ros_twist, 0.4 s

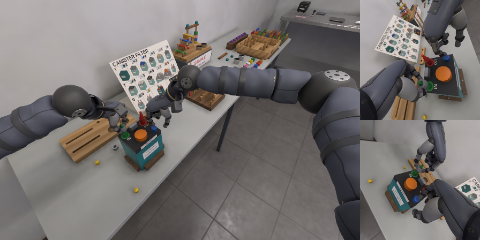R 533 30 192, -1 0 -100, 28 96 0, 17, tips 15 24 124, 15 70 125, 7 43 74, -10 40 66, -22 39 60. L 523 163 202, -1 1 -100, -96 29 1, 10, tips 16 -29 124, 15 -64 125, 7 -44 67, -10 -40 59, -21 -40 54. Base. Head -6 46. Camera 130 -8 622, 69 -7 -72, -10 -99 0

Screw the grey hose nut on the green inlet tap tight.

right_twist: {linear: {x: 0.000, y: 0.000, z: 0.000}, angular: {x: 0.00, y: 0.00, z: 0.00}}
right_gripper: {position: 0.018}
right_thumb: {thumb_x: 0.000, thumb_y: 0.000, thumb_z: 0.000}
right_index: {index_x: 0.000, index_y: 0.000, index_z: 0.000}
right_middle: {middle_x: 0.000, middle_y: 0.000, middle_z: 0.000}
right_ring: {ring_x: 0.000, ring_y: 0.000, ring_z: 0.000}
right_little: {little_x: 0.000, little_y: 0.000, little_z: 0.000}
left_twist: {linear: {x: 0.001, y: 0.000, z: 0.000}, angular: {x: -0.01, y: 0.01, z: -1.80}}
left_gripper: {position: 0.000}
left_thumb: {thumb_x: 0.000, thumb_y: 0.000, thumb_z: 0.000}
left_index: {index_x: 0.000, index_y: 0.003, index_z: -0.001}
left_middle: {middle_x: 0.000, middle_y: 0.000, middle_z: -0.008}
left_ring: {ring_x: 0.000, ring_y: -0.003, ring_z: -0.006}
left_little: {little_x: -0.001, little_y: -0.003, little_z: -0.005}
cmd_vel: {linear: {x: 0.000, y: 0.000}, angular: {z: 0.000}}
head: {pan: 0.00, tilt: 0.00}
